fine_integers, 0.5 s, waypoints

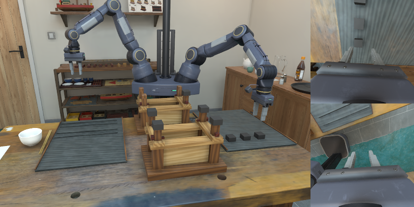R 248 -552 281, 0 0 -100, -1 -100 0, 40. L 534 467 126, -1 0 -100, -98 -19 1, 56. Base. Camera 1590 -26 562, -94 -3 -34, -3 100 0
24841,-55248,28103,-31403,104,-67,4016,53376,46677,12623,24166,-19894,-147,5605,0,0,0

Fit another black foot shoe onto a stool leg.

24829,-55247,28107,-31398,105,-62,4016,54795,47951,5867,24394,-19831,-28,5605,1,7,2
